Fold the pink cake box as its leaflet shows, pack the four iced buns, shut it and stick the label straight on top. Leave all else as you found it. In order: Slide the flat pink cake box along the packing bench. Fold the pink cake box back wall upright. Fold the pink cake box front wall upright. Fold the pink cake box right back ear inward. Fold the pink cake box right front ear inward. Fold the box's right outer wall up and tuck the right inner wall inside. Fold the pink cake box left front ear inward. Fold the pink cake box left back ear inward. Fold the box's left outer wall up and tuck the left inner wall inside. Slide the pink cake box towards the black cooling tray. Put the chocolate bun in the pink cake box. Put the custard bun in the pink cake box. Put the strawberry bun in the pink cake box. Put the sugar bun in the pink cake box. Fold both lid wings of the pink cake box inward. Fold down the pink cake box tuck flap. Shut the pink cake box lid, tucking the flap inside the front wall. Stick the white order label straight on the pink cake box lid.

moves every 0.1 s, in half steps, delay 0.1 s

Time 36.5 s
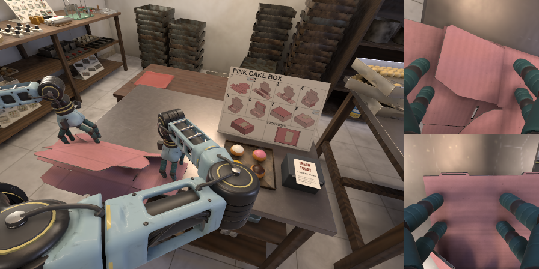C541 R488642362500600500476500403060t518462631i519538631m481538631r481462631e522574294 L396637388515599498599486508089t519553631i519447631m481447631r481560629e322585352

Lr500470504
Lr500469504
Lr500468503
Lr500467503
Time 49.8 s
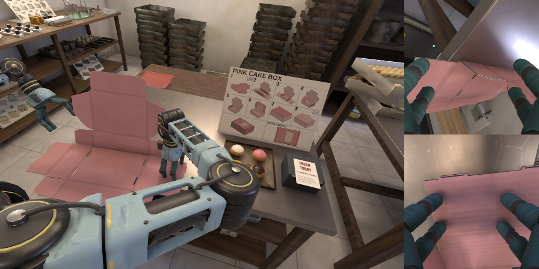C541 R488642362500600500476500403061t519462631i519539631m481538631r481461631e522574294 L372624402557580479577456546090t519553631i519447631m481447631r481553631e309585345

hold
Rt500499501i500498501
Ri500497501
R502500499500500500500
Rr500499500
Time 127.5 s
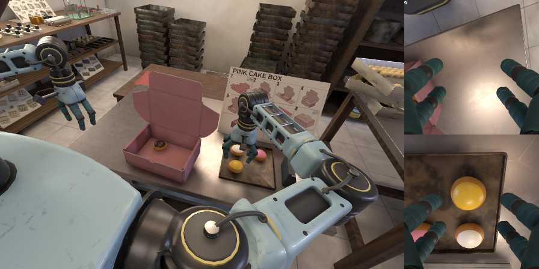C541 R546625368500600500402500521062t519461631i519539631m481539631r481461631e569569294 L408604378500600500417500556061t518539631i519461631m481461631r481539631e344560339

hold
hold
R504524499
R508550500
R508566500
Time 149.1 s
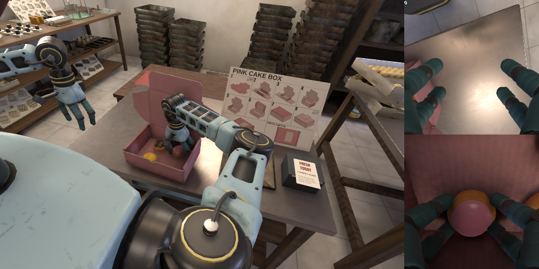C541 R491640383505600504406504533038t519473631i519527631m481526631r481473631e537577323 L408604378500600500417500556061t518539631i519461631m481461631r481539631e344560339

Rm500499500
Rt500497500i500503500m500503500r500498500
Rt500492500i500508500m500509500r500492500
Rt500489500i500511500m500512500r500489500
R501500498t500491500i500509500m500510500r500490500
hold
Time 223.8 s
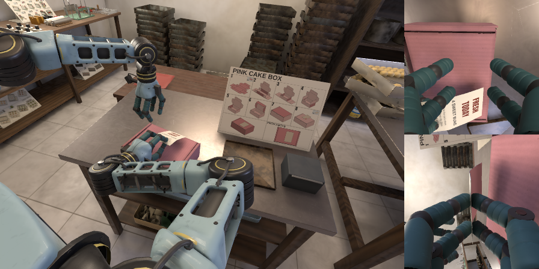C541 R477611367544521587491598482000t519494630i519505630m481505631r481495631e525581305 L465603393500600500545500589039t519527632i519473631m481473631r481527631e402542349

R488532502 L551524471
R488536502492500503500 L574536458
R491528499484500508500e496504501 L582540455
R494520496475500513500 L583546455
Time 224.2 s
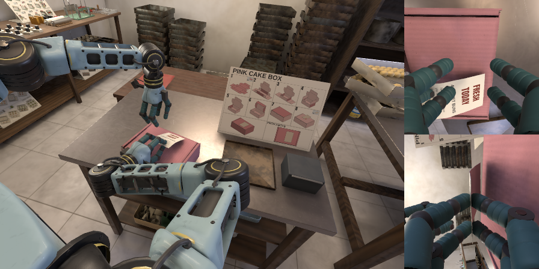C541 R475615367544522587490598480000t519494630i519505630m481505631r481495631e523583305 L472607389500600500545500589039t519527632i519473631m481473631r481527631e407544348

R496514495469500515500 L578550457
R496512495468500516500 L558560466
R496510495468500516500 L536566476
R496506495477498513500 L517560488
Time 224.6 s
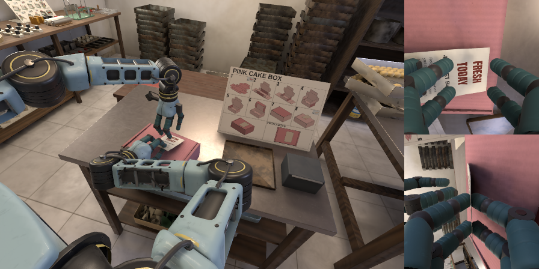C541 R475618367542538582483592466000t519493630i519505630m481505631r481495631e524582305 L483615384500600499545501589039t519527632i519473631m481473631r481527631e418551343

R497504497 L506548493
L499538496
R497500499498500501500 L499530496
L497524497
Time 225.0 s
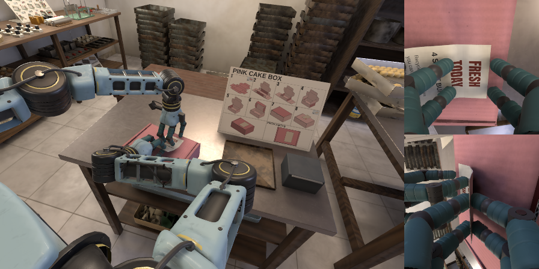C541 R475620366539547579479588458000t519494630i519505630m481505631r481495631e526582304 L485622383500600500545500589038t519527632i519473631m481474631r481527631e421556342

Lm500499500
hold
Lt500488500i500509501m500509501r500489500
Lt500487500i500510501m500510501r500487500
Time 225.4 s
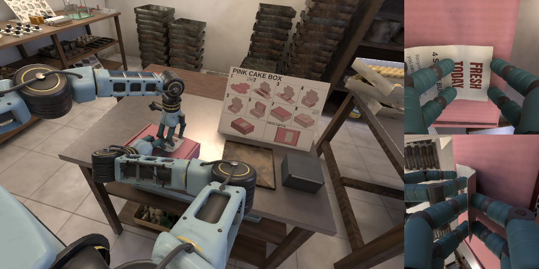C541 R475620366540547579479588458000t519493630i519505630m481505631r481495631e526583304 L485623383500600499545501589035t519526632i519475630m481475630r481525631e422557341

Li500510501m500510501r500492500
Lt500493499i500504500m500504500r500494499
Lt500496499r500497499
Lt500491497i500510496m500510496r500488496
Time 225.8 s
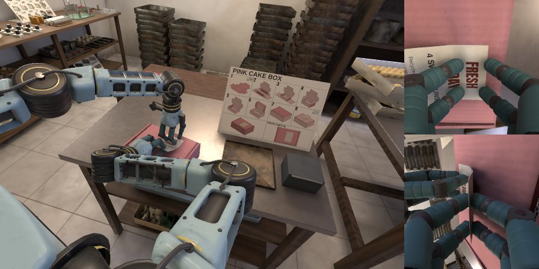C541 R474619366540547579479588458000t519493630i519505630m481505631r481495631e526582304 L485623384500600502545498589020t519521632i519484631m481484631r481516631e421556342

R498500501 Lt500485495i500518493m500518493r500480492
Lt500483493i500520490m500521490r500476489
Lt500489495i500513493m500514493r500480491
R501500502 Lt500492498i500505498m500509496r500487494
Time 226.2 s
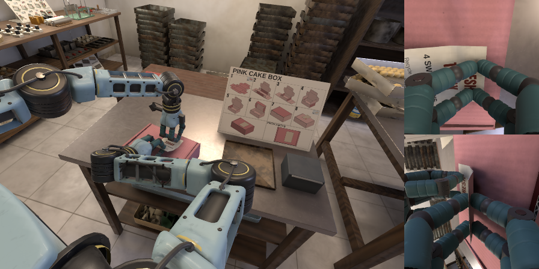C541 R474619366540547579479588458000t519493630i519505630m481505631r481495631e525582304 L485624383501600501545499589000t519510627i519499625m481495627r481506628e421557342

Lr500488495
R501500502 Lt500504503i500487506m500491504r500508503
Lt500503502i500494504m500497502r500502501
Rt500505498i500491496m500488494r500514493 Lt500499500i500500501m500503499r500496498
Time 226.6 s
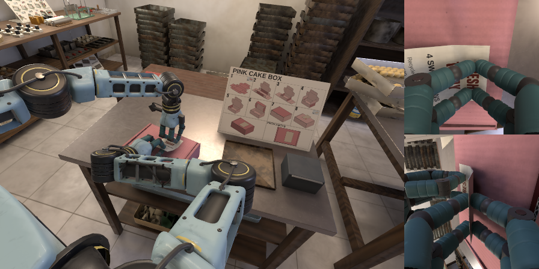C541 R474619366540547579479588458000t519493630i519505630m481505631r481495631e525582304 L485624383501600501545499589000t519510628i519494628m481493628r481507628e421557342

Rt500501500i500501500m500499500r500499500 Li500505498m500505498
Rt500498500i500502500m500502500r500498500 Lt500499500i500503499m500503499r500496499
Rt500496500i500504500m500504500r500496500 Lt500500501i500501500m500502500r500498500
Rt500489500i500511500m500512500r500489499 Lt500501501i500499500m500501500
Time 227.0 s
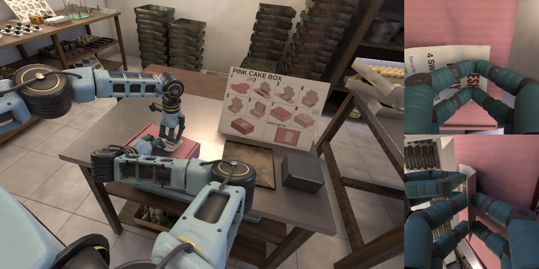C541 R474619366540547579479588458001t519491630i519508631m481507631r481492632e525582304 L485624383500600501545499589000t518510628i519495628m481493628r481506628e421557342

Rt500489500i500513500m500514500r500489499 Li500499500r500499500
Rt500494501i500508500m500513500r500492500 Li500498501m500500501r500501501
Rt500499500m500509499r500497500 Lt500502502i500497501m500499501
R497500499t500501500m500506500 Lt500503502m500498501r500502501
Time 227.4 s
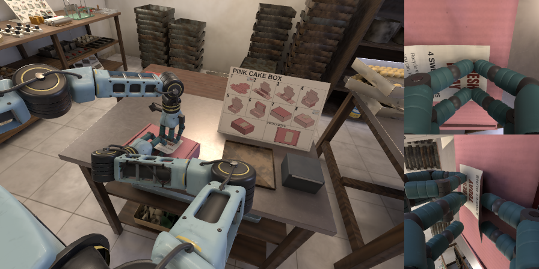C541 R474619366540547579479588458020t519481631i519517631m481520631r481482631e525582304 L485624383500600501545499589000t518510628i519494628m481493628r481506628e421557342

R496496495 Li500497501
R495494493m500502501 Li500497501m500497501r500503501
R495492491m500500501 Lt500504502
R491492488m500498500
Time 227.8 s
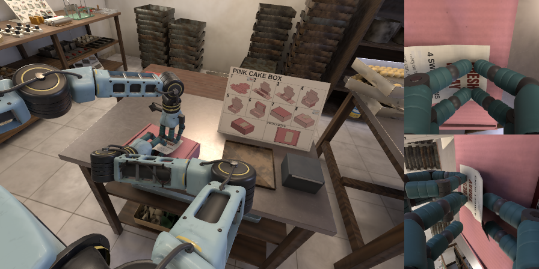C541 R474619366540547579479588458020t519482631i519518631m481523631r481482631e525582304 L485624383500600501545499589001t518510628i519492629m481493629r481507628e421557342

R491494486m500497500 Lt500504502i500498501
R487494483m500497499 Lt500503502i500499501m500499501r500502501
R486496480m500497499 Lr500501501
R485496478m500497499
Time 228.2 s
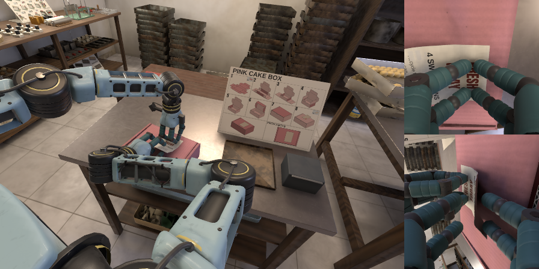C541 R473618364540547579479588458020t519482631i519518631m481520631r481482631e525582304 L485624383500600500545500589001t519509628i519492629m481492629r481507628e421557342

R489498481 Lm500499501r500502501
R493500486 Lt500504502i500498501m500497501r500503501
R493500486 Li500497501
R493500488 Li500496502m500496502r500504502
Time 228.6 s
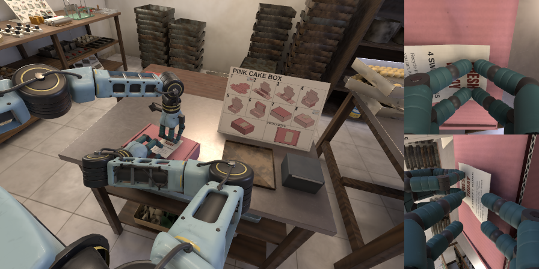C541 R472618361540547579479588458020t519482631i519518631m481518631r481482631e525583304 L485624383500600501545499589001t519510629i519492629m481492629r481508628e421557342

R495500491 Lt500505502
Lm500496502
Li500495502m500495502r500505502
hold
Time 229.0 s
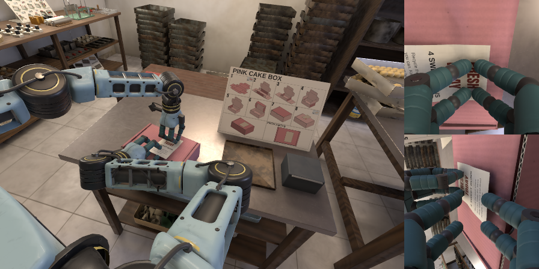C541 R471618360540547579479588458020t519482631i519518631m481518631r481482631e524583304 L485624383500600501545499589002t519510629i519492629m481492629r481508629e421557342

hold
R527488482492500503500
R555474463484500508500 L497508497
R590462448479500512500 L496492495
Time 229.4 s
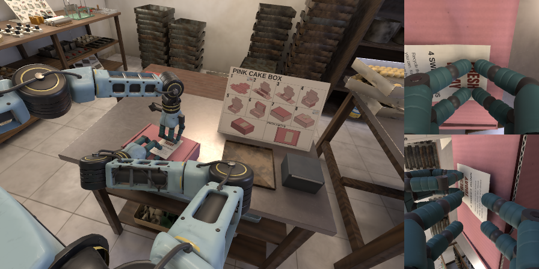C541 R472617359539548578478588457020t519482631i519518631m481518631r481482631e525583304 L485624383500600500545500589002t519510629i519492629m481492629r481508629e421557342

R612456444475500513500 L495474491r500504502
R626454443474500511500 L488464479i500498501m500498501r500502502
R630452442474502511500 L480458463t500501501i500497501m500497501r500503501
R631450439474502511500 L468466441
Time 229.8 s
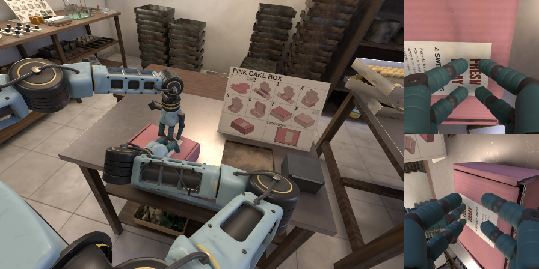C541 R489611351535561571473579446020t519482631i519518631m481518631r481482631e541578294 L484621382500600500545500589010t519514631i519488631m481488631r481512631e419554343

R612456446478502510500 L467478440
R574470464 Lm500499500
L485496476
R513494495
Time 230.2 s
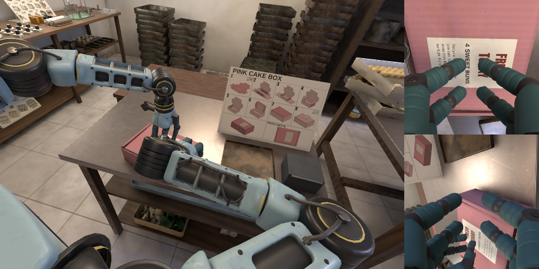C541 R505606343532570564469572438020t519482631i519518631m481518631r481482631e555571275 L481617374500600501545499589012t519514631i519486631m481486631r481514631e411546347

hold
hold
R499498496500500500500
hold
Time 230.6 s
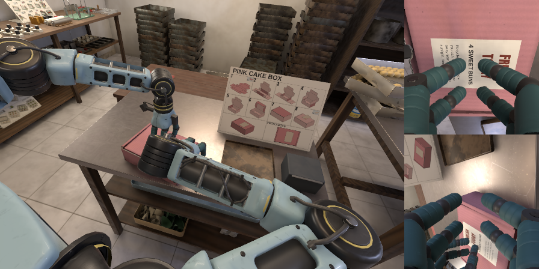C541 R506605344532570564468571437020t519482631i519518631m481518631r481482631e556570273 L480617373500600500545500589012t519514631i519486631m481486631r481514631e410546347

hold
hold
R505496496498500501500 L493498494
R517492489496500501500 L489498487
R551480475489500504500 L482502473
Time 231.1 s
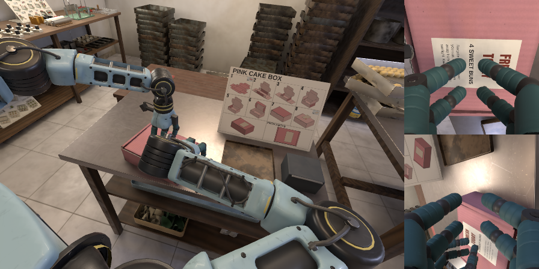C541 R507605343532570563468571437020t519482631i519518631m481518631r481482631e556570273 L480617373500600500545500589012t519514631i519486631m481486631r481514631e410546347

R578470463484500508500 L475508460
R573472467 L478520463
R547480477491500505500 L487530475
L491538488
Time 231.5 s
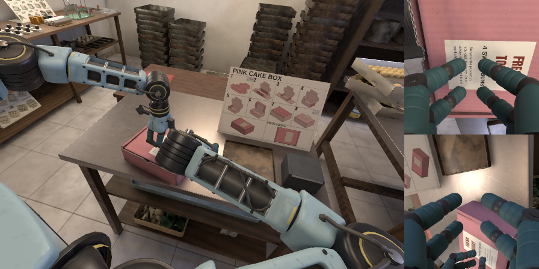C541 R516602339530575559466566433020t519482631i519518631m481518631r481482631e561566261 L478618369500600500545500589012t519514631i519486631m481486631r481514631e406544348

L495540498
L496532499
hold
hold
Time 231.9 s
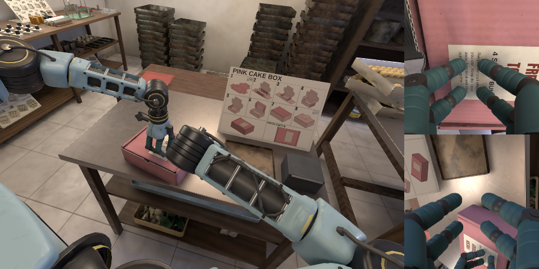C541 R519601338529577558466564432020t519482631i519518631m481518631r481482631e561565258 L477624368500600500545500589011t519513631i519486631m481486631r481513631e406546348

hold
Lr500501501
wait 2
L497488497t500515501i500485500m500486500r500515501
L495462498t500519501i500481500m500481500r500520501
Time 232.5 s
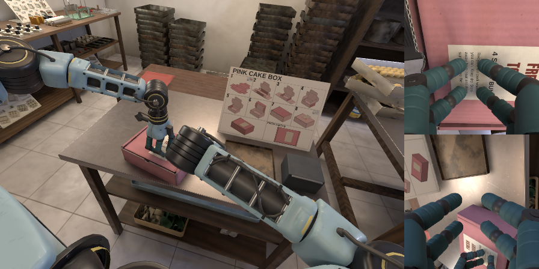C541 R519601338529577558466564432020t519482631i519518631m481518631r481482631e561565258 L477624368500600501545499589011t519514630i519486631m481486631r481514631e406546348

L487438500t500520500i500483499m500485499r500521500
L473422501t500506500i500494500m500495500r500508500
L440424505t500498500i500501500r500499500
L410430511t500495500m500502500r500496500
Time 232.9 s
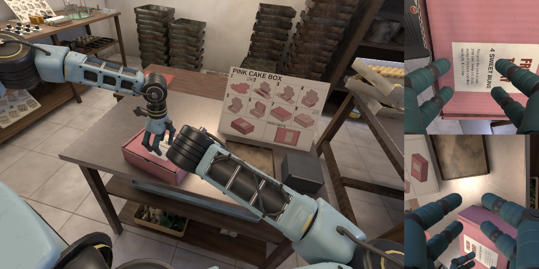C541 R519601338529577557466564432020t519482631i519518631m481518631r481482631e561565258 L476617368500600500545500589048t519533631i519469631m481470631r481532631e403543348

L387438518
L377442519
L373444519
L370444518e384470487
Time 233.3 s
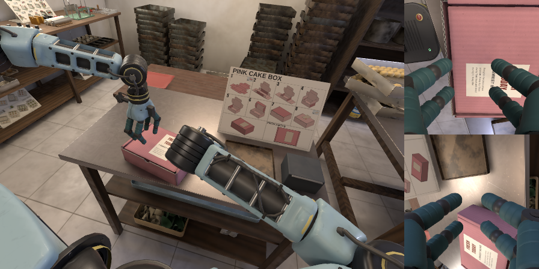C541 R519601338529577558466564432020t519482631i519518631m481518631r481482631e561565257 L459606370501600501545499589041t519528631i519472631m481472631r481529631e384535350

L368446518
L374448516
L406462511
hold
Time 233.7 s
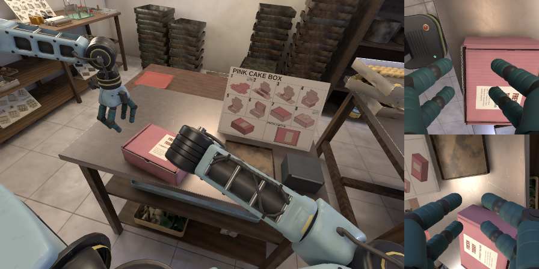C541 R519601338529577558466564432020t519482631i519518631m481518631r481482631e561565257 L442598373501600501545499589040t519528631i519472631m481472631r481529631e370532347

hold
hold
hold
hold
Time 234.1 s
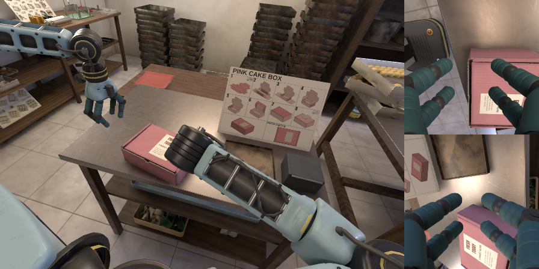C541 R519601338529577557466564432020t519482631i519518631m481518631r481482631e561565257 L435596374501600500545500589040t519528631i519472631m481472631r481529631e364531346

hold
hold
hold
hold
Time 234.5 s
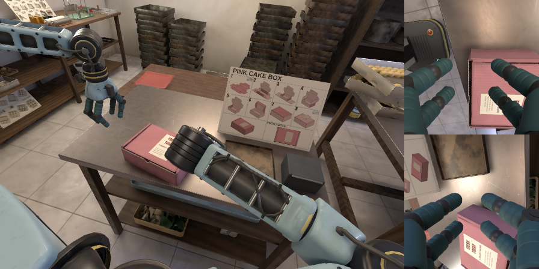C541 R519601338529577558466564432020t519482631i519518631m481518631r481482631e561565258 L435596374500600500545500589040t519528631i519472631m481472631r481529631e364531346

hold
hold
hold
hold
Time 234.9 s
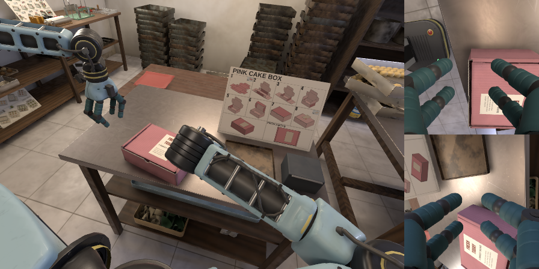C541 R519601338529577557466564432020t519482631i519518631m481518631r481482631e561565258 L435596374500600500545500589040t519528631i519472631m481472631r481529631e364531346

hold
hold
hold
hold
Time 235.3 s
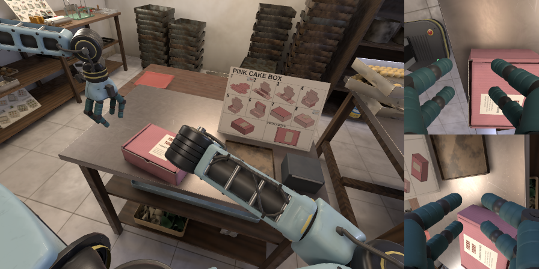C541 R519601338529577557466564432020t519482631i519518631m481518631r481482631e561565258 L435596374500600500545500589040t519528631i519472631m481472631r481529631e364531346

done
